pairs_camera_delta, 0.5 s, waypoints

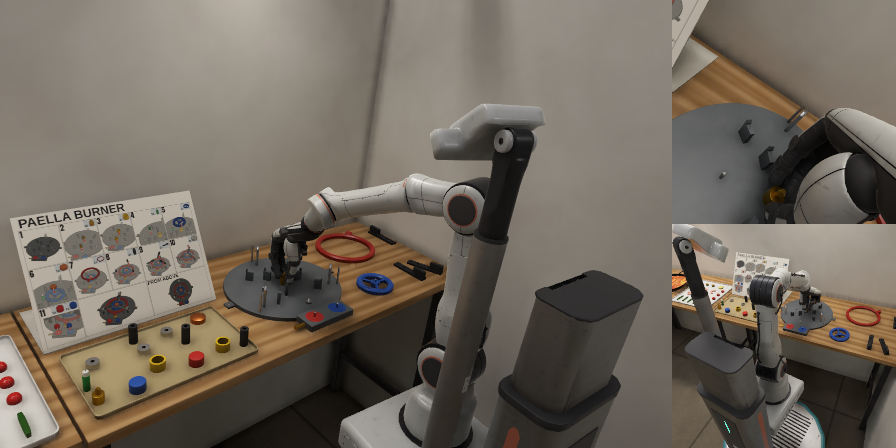R -146 146 1464, -11 91 39, -58 -38 72, 15, tips 21 47 177, 34 85 178, 9 81 178, -14 57 94, -30 55 84. Base. Camera 760, 12 -91 -39

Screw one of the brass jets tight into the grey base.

position x=+1 y=+1 z=-1 rotation rx=-1.9 ry=+14.2 rz=+6.1 grip=-15 thumb thumb_x=+4 thumb_y=+35 thumb_z=-12 index index_x=-3 index_y=-17 index_z=-6 middle middle_x=-1 middle_y=-13 middle_z=-7 ring ring_x=+0 ring_y=+0 ring_z=-8 little little_x=+1 little_y=+1 little_z=-7 | base forward=+0 left=+0 turn_left=+0.0
